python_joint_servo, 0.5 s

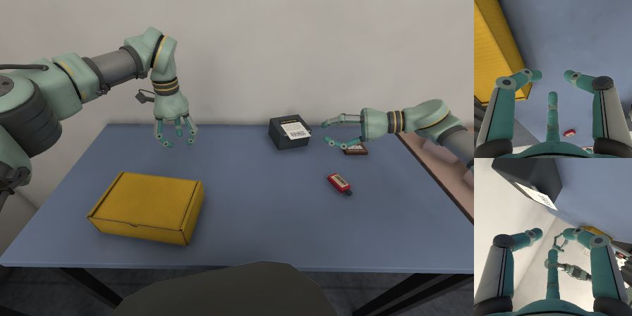R joints 50 66 -42 72 -65 75 -6, 577 -391 142, 48 79 -37, -86 51 -3, 39, tips 0 -28 147, 24 14 146, -24 14 146. L joints 101 7 -99 54 -112 108 10, 622 50 138, 0 -1 -100, 100 -2 0, 41, tips 0 28 146, 25 -14 147, -25 -14 146. Torso joints 263. Base. Camera 108 -19 524, 71 -14 -69, -19 -98 0
right.servo_j([0.871, 1.157, -0.741, 1.264, -1.137, 1.313, -0.110])
right.gripper.move(0.039)
right.move_thumb(0.000, -0.028, 0.147)
right.move_index(0.024, 0.014, 0.146)
right.move_middle(-0.024, 0.014, 0.146)
left.servo_j([1.754, 0.129, -1.726, 0.944, -1.953, 1.894, 0.179])
left.gripper.move(0.041)
left.move_thumb(0.000, 0.028, 0.146)
left.move_index(0.025, -0.014, 0.147)
left.move_middle(-0.025, -0.014, 0.146)
torso.move(0.263)
base.move(0.000, 0.000, 0.000)

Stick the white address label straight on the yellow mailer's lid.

right.servo_j([0.865, 1.028, -0.772, 1.147, -1.167, 1.281, -0.177])
left.servo_j([1.755, 0.130, -1.725, 0.948, -1.953, 1.893, 0.181])
left.gripper.move(0.042)
left.move_thumb(0.000, 0.029, 0.146)
left.move_middle(-0.024, -0.015, 0.146)
